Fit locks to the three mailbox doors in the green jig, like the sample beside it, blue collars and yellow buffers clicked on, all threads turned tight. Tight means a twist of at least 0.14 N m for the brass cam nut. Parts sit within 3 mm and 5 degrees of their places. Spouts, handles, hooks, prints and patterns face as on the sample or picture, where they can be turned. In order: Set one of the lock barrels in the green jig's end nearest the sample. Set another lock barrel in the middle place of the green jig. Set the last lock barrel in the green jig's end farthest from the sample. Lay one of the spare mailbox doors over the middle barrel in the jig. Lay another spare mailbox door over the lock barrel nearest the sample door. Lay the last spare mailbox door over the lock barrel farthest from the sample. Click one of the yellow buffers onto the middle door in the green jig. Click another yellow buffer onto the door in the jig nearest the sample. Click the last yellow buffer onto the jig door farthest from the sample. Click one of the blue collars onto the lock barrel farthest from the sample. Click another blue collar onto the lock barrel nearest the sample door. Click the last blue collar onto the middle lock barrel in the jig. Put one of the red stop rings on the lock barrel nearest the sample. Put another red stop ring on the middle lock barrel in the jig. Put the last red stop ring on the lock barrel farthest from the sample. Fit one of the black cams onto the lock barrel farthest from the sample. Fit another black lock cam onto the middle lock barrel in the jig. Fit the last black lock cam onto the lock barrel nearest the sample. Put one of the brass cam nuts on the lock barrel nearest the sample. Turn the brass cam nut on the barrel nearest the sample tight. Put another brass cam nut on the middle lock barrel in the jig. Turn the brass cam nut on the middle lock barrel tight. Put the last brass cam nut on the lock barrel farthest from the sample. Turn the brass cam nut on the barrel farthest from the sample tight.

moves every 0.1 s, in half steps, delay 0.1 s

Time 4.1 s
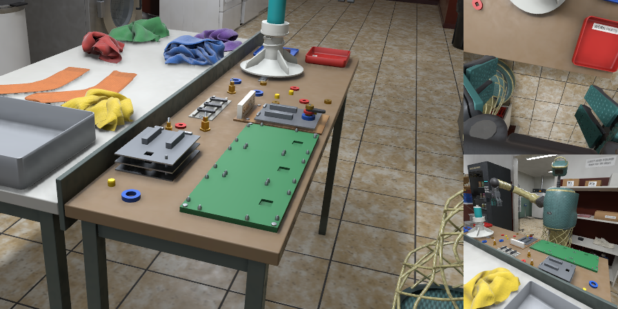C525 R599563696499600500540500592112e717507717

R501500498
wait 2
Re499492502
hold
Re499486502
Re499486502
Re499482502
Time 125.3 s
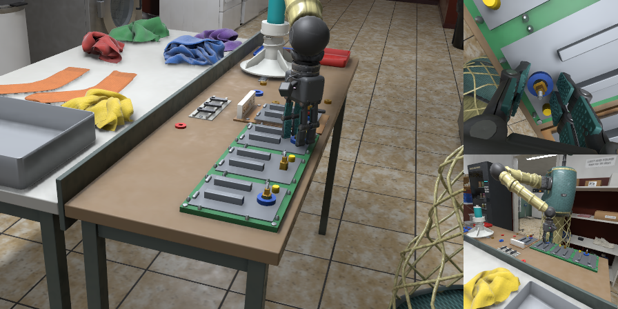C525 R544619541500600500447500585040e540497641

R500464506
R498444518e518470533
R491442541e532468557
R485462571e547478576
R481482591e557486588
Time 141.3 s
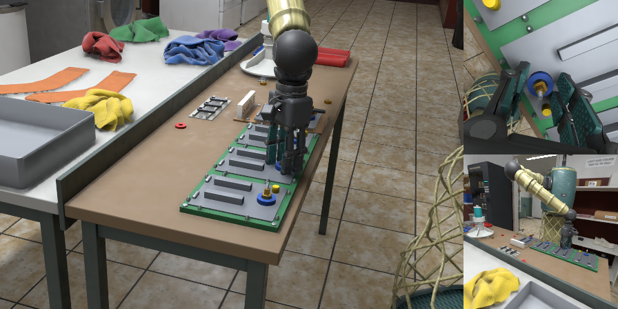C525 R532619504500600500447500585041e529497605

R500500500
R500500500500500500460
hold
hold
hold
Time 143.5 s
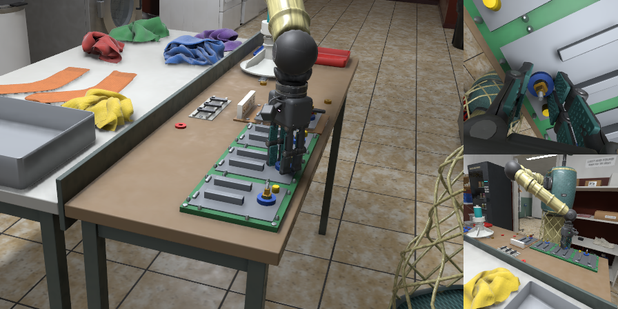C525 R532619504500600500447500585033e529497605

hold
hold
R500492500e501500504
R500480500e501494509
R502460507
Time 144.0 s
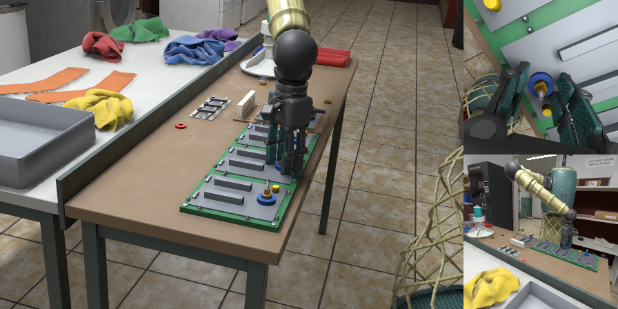C525 R532619504500600500447500585041e529498605

R503438516e506460527
R506440540500502500500e512466552
R512464573500506500500e520476580
R516486600500508500500e528484595
R515494608501508498500e534492602
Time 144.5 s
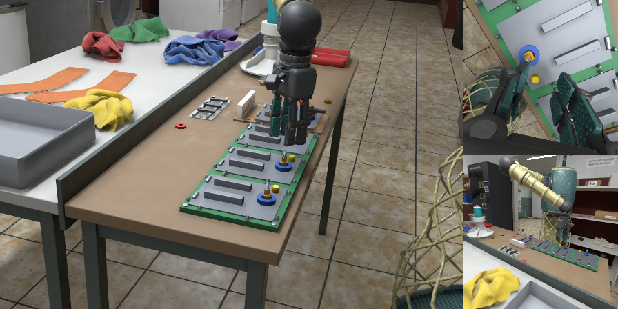C525 R534606516500600499449500586041e532490618

R516498606503508499500e538494603
R516500604502508501500e543494600
R518500605500508500500e550496598
R518500607501510498500e557498603
R518500607503510499500e562502600
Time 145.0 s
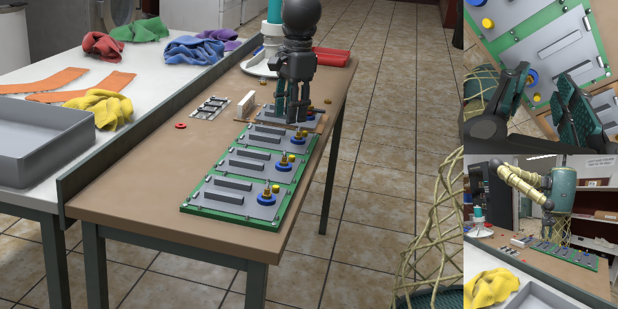C525 R539606546500600499456501590041e543488646

R516500604502508501500e569506598
R516500604502508501500e577508599
R516498604501508498500e584506597
R516498604501508498500e593514596
R518500605502508501500
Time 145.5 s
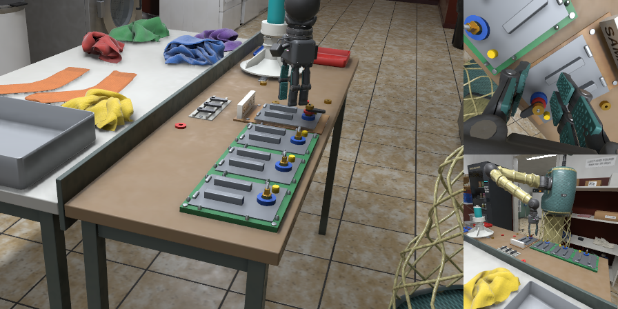C525 R543606575500600499464501593041e564489675

R516502604502508501500
R516498604502508501500
R516498604502510501500
R516500604502510501500
R514500604502508501500
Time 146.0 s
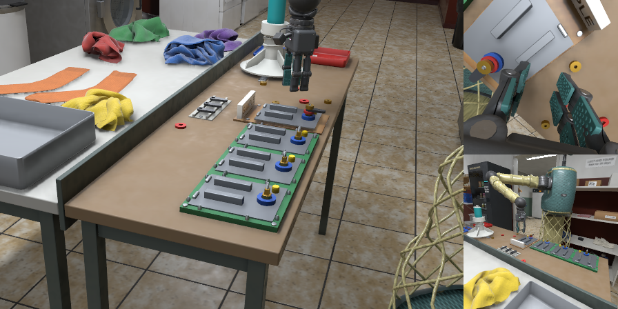C525 R548606605500600499472500596041e595496699

R516500604503508499500
R516498604501508498500
R516498604500508500500e627540529
R512502603502508501500e611532520
R514506599504508501500e597528511
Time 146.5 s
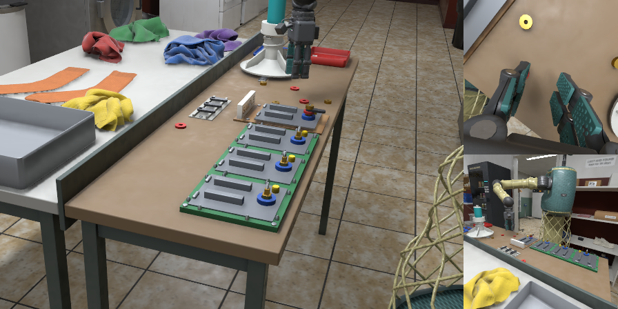C525 R553606634500600499479501598041e632509712

R511510583502506501500
R510516566502504501500
R505520544
R501520521502502501500
R500514506
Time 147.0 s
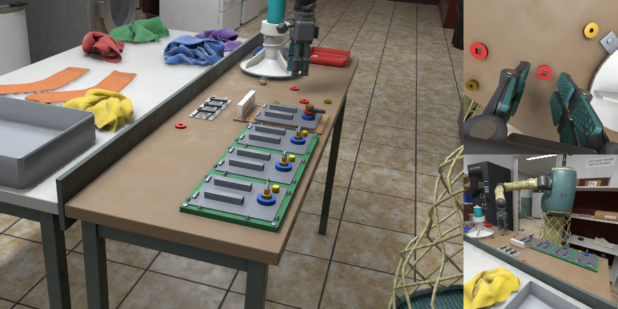C525 R556611652500600500483500599041e651514713

hold
hold
hold
R499498497
hold
R497498497
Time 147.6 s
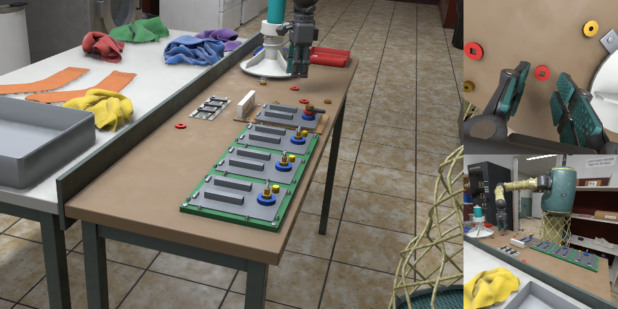C525 R555612653500600500484500599041e651513713

hold
R501498498
hold
hold
R500512500
R501526503
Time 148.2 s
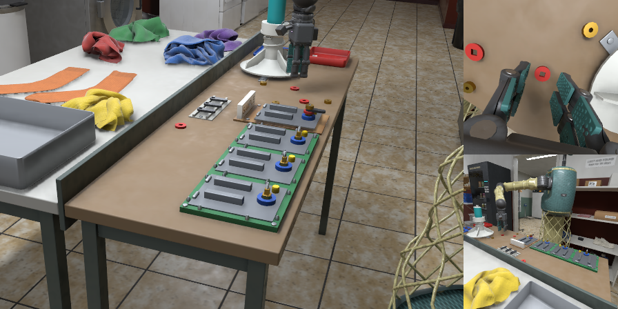C525 R555612652499600500484500599041e650513713

R501540503
R499546502
R500538500
R501522498
R501508498
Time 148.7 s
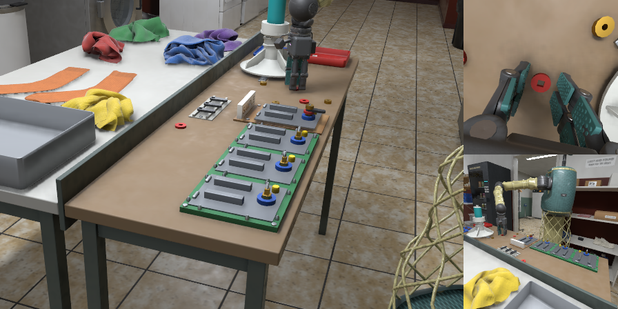C525 R555622653500600500484500599041e645512713

hold
R503500499
hold
R499500497
hold
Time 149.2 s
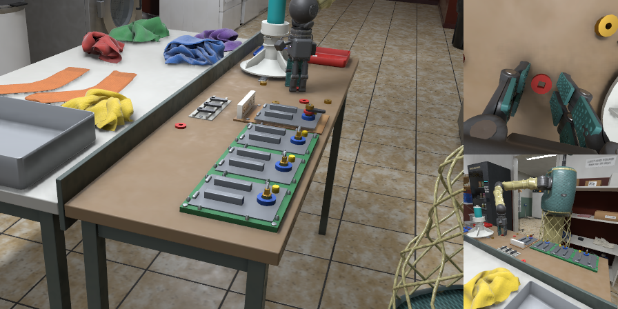C525 R555623653500600500484500599041e644512713

R500498500500500500460
hold
hold
hold
R501492498
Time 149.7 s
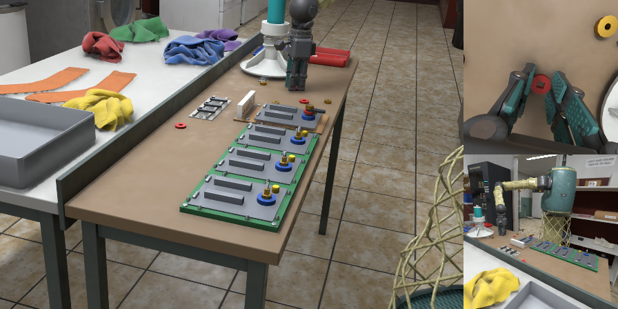C525 R555623653500600500484500599026e644512713

R501480498
R500458494500502500500
R501432485501504498500
R497424465501508498500
R494432435500512500500
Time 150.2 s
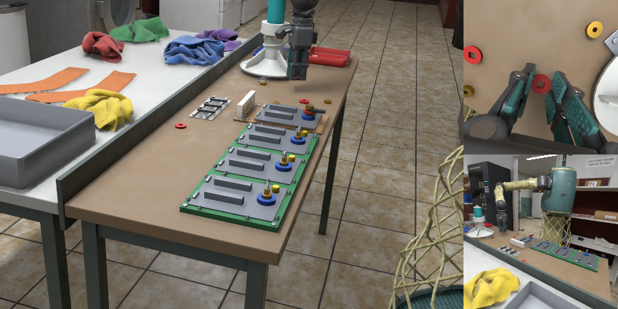C525 R555612651500600500486500599026e648512713

R491452411500512500500
R489476398501512498500
R489494393501514498500
R489498393500514500500
R491500394497514501500
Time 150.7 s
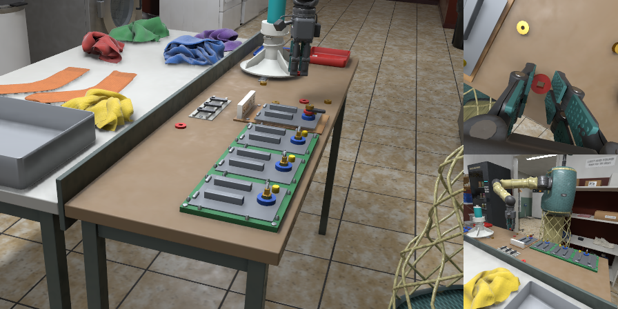C525 R552604625500600501498499600026e630507711

R492498390497514501500
R491498392498514499500
R490500389498512499500
R489500391498512499500
R491500392498514499500
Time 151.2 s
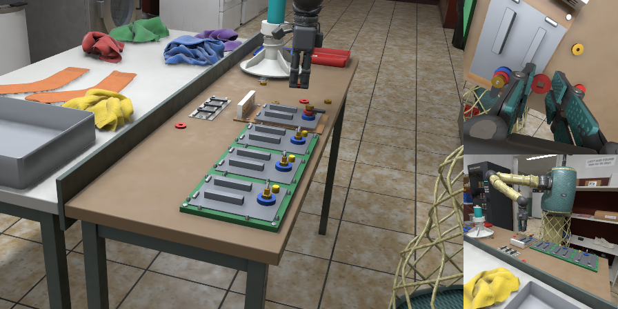C525 R549604596500600500511500599026e594495698

R491498392500514500500
R489498391500512500500
R489500391498512499500e405490406
R489500393498514499500e416496409
R489500398497514501500e424502404
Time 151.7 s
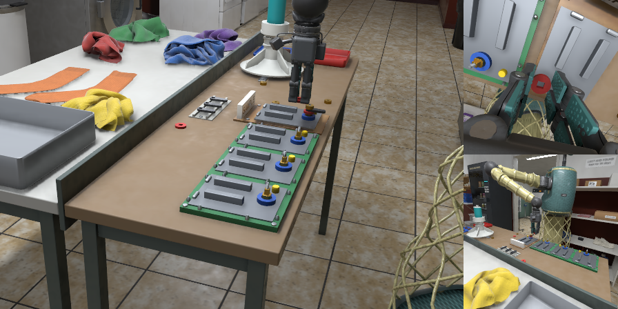C525 R546604566500600501524499597026e561487672

R491502400499512502500e433502411
R491506411500510500500
R494510429498508499500
R497512453
R499514477
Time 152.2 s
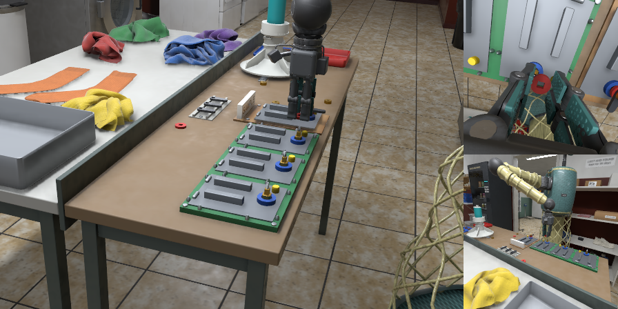C525 R544605542500600500533499594026e544488647

R499512491
hold
hold
hold
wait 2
R502500501
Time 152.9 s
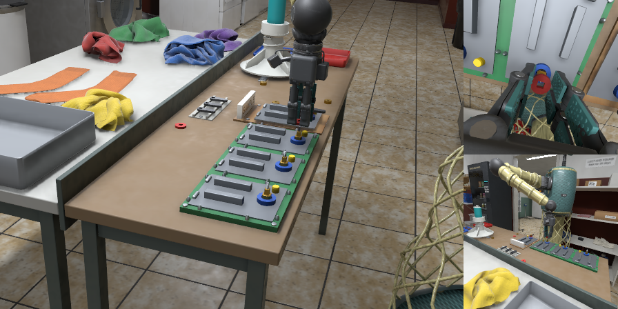C525 R544607540500600500533500594026e542489644

hold
R502500501
hold
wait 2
R500510500
R501520498
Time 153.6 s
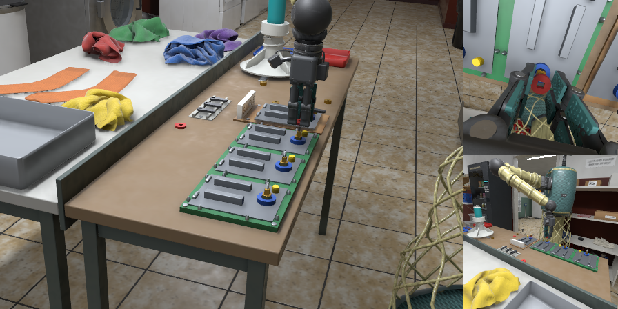C525 R544608541500600500533500594026e542489644

R501522498
R501520498e497518495
R500518500
R500516500
R500514500
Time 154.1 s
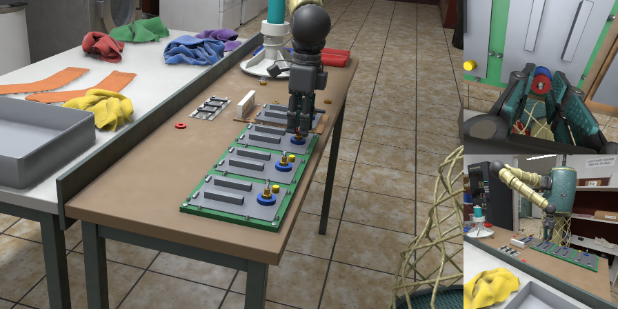C525 R544613541500600500533500594026e541492642

R501512498
hold
hold
hold
R502500501500500500517
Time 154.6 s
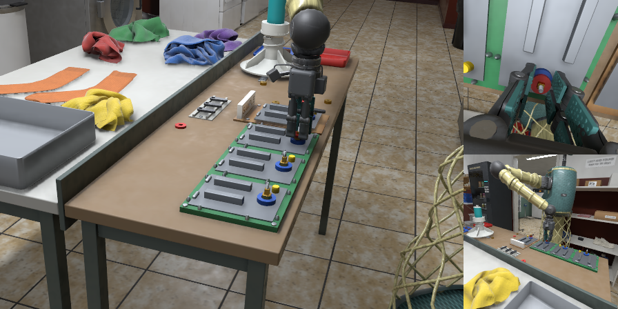C525 R544615540500600500533500594026e540494642

hold
hold
hold
R501492498
R501480498
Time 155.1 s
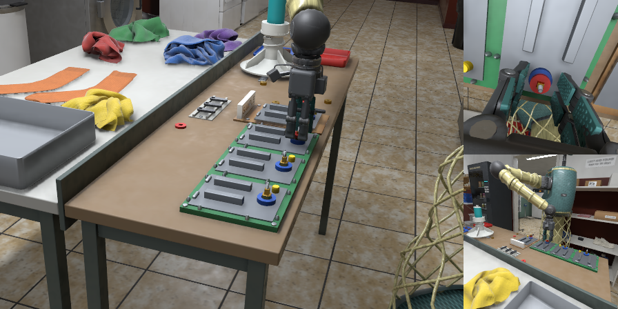C525 R544615541500600500533500594043e540494642

R502468513500498500500
R506458540500494500500e528474549
R512460567500490500500e546480578
R517478590500484500500e560490593
R519492601500480500500e571498599
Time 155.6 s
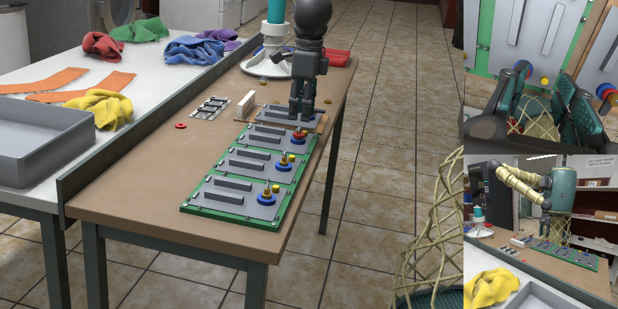C525 R546606551500600499527501596043e546489652

R521498604502480501500e578502601
R520498606502480501500
R518498605501480498500
R520500606501480498500
R520500606502480501500
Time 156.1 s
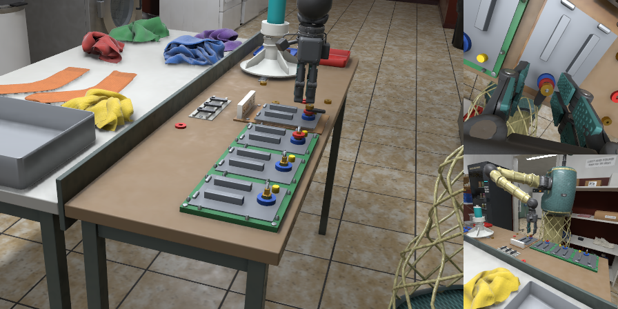C525 R551606580500600499508501600043e570489681

R518500605502482501500
R519500603502482501500
R518502599502482501500
R517504596502482501500
R514510587502484501500
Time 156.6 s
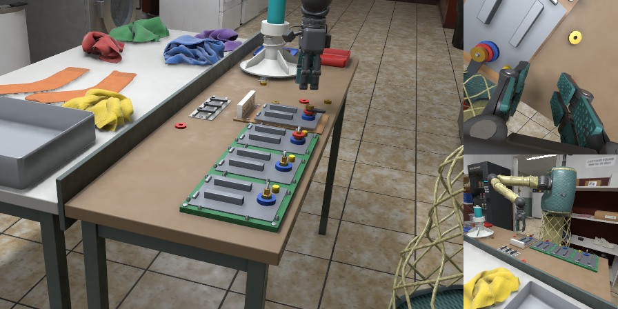C525 R557606609500600499490501600043e606499704

R512518567502488501500e583530523
R506522546503492499500e544510512
R503522524503496499500
R499516508
hold
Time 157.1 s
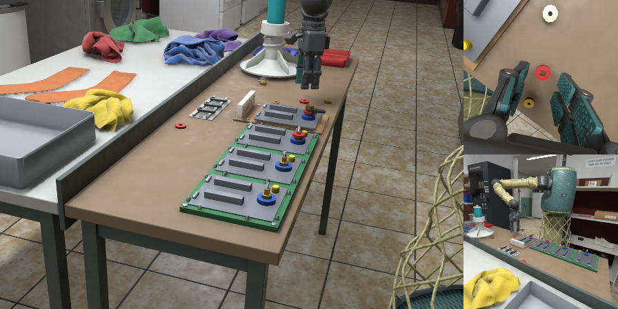C525 R559611623500600500482500598043e627508710

hold
hold
hold
hold
R500512500
R500526500
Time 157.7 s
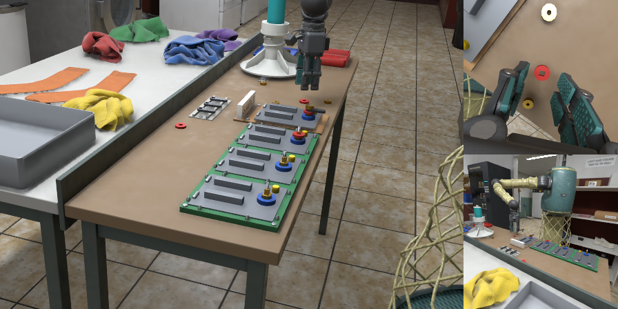C525 R559612623500600500482500598043e626507710

R500540500
R499548502
R500538500
R502522501
R502510501
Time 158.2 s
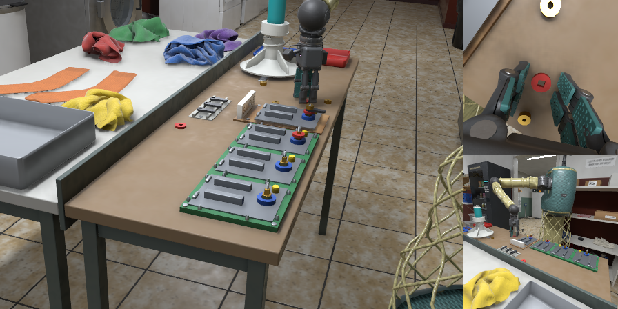C525 R559622623500600500482500598043e618505708

hold
hold
R501498498500500500460
R501498498500500500460
R501498498500500500460
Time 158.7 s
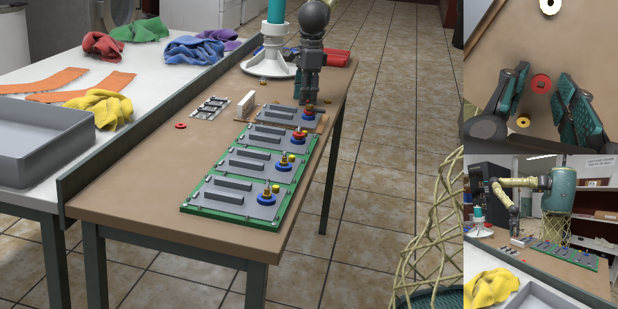C525 R559623623500600500482500598037e618504708

R500498500500500500473
R500498500
R501488498
R501472496
R501446492500502500500
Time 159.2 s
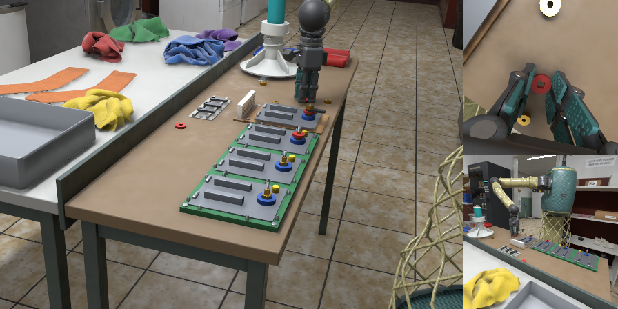C525 R559621623500600500482500598026e619505708

R495428482500506500500
R490428453500510500500
R484440427502512501500
R479462411503512499500
R479484403501512498500
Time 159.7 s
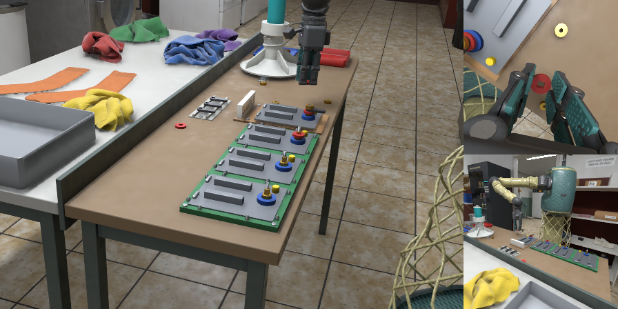C525 R556605611499600500490500599026e617504708

R480496401498512499500
R480500401498512499500
R479500398498512499500e378466418
R477498396500512500500
R477500396500512500500
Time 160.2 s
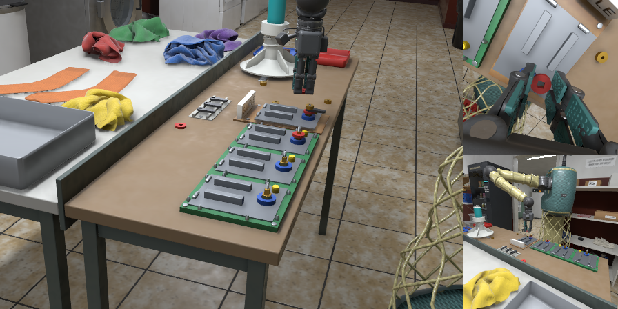C525 R550604584500600501501499600026e579489688

R477500396497512501500
R479500396497512501500e417492407
R479500398498512499500e425498408
R479500398498512499500e431496404
R477500396499514502500e436498401
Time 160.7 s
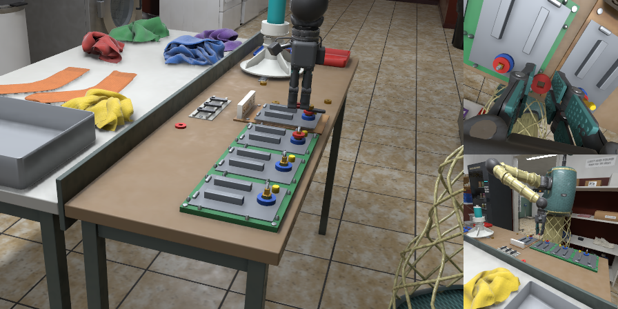C525 R544604555500600500513500599026e552485661

R477500396499514502500e443502403
R477500398500512500500e450504403
R479500398498512499500e457508406
R477500398497512501500e463508408
R477500402499512502500e468510412
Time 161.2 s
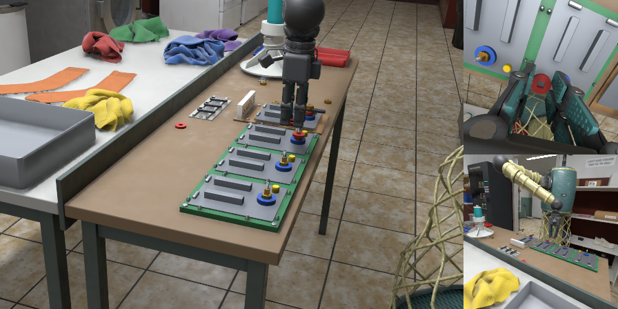C525 R538604527500600500525500597026e537485632

R482502408500512500500e473512415
R484508421499508502500
R488512439499506502500
R494514462
R496514480
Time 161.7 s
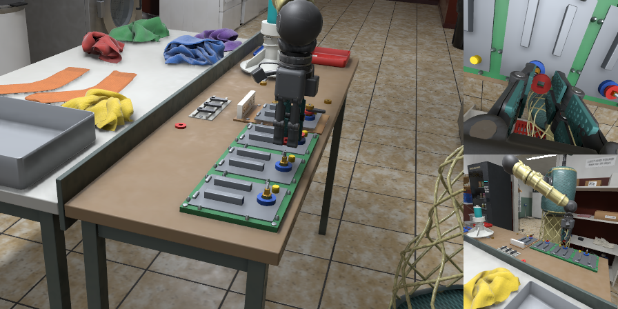C525 R533606505500600501533499594026e530488610

R498508493
hold
R500500500
hold
R499500502
R499508502
R502518501e499518502
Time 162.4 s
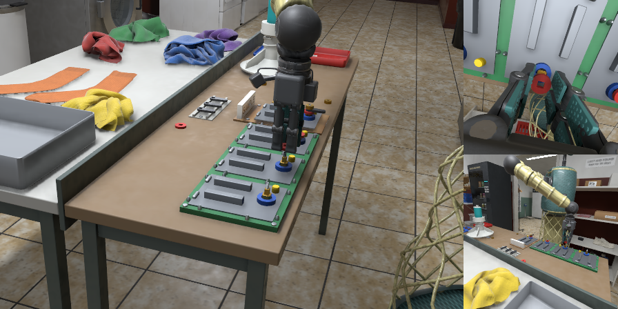C525 R532607504500600500533500594026e529489607

R502522501
R500522500
R501518498
R503516499
R500514500
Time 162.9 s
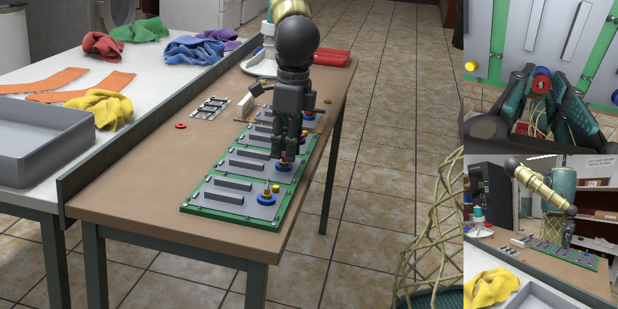C525 R532613504500600500533500594026e529493606

R500512500
R500508500
hold
hold
R500502500500500500517
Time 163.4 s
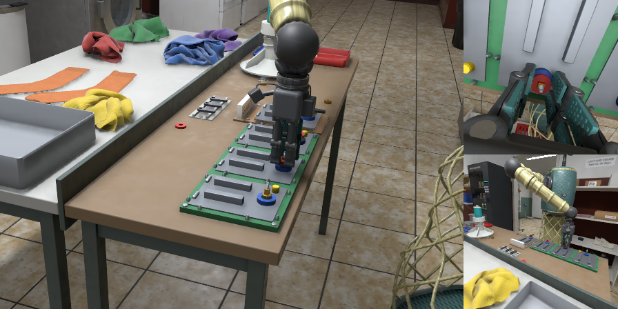C525 R532615504500600500533500594026e529494605

hold
hold
hold
R500494500
R500482500
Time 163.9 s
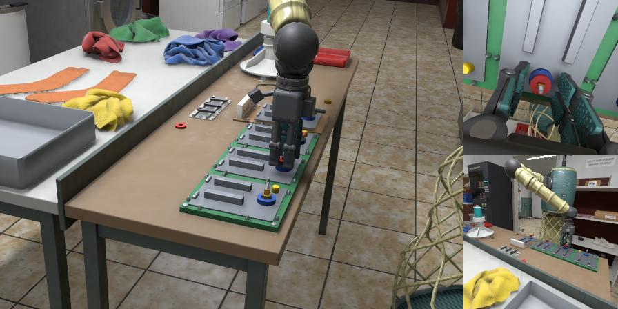C525 R532616504500600500533500594043e529495605

R494468506e503484516
R477458524500498500500e508476540
R457460543500496500500e512474554
R438474560500492500500e515484562
R426490571500490500500e518492567
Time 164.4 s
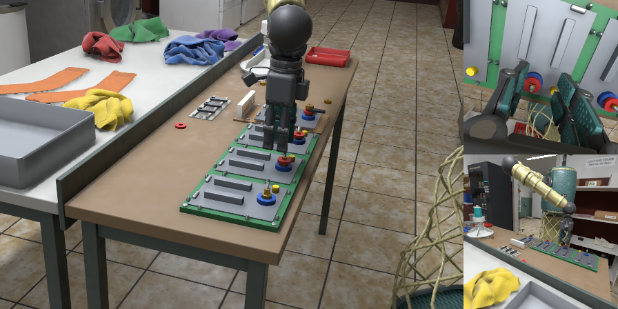C525 R527607509500600500532500595043e530490613

R423498574500490500500e519496565
R423498574500490500500e519498559
R424502576500490500500e517500550
R424500576500490500500e518500548
R424500576500490500500e517500544
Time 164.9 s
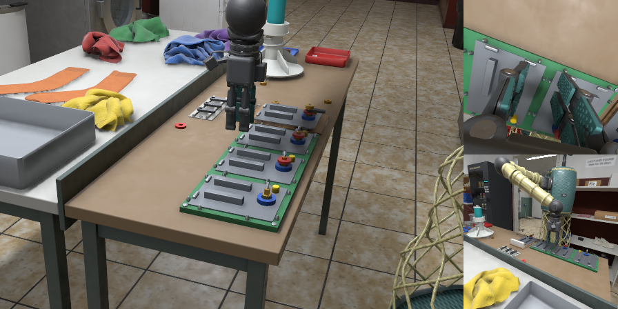C525 R507606530500600500522500597043e535489629

R423500576502490501500e515506537
R423498574501490503500e514510534
R426500572499492502500e515506532
R429504569500492500500e510510522
R438510562502492501500e506514515
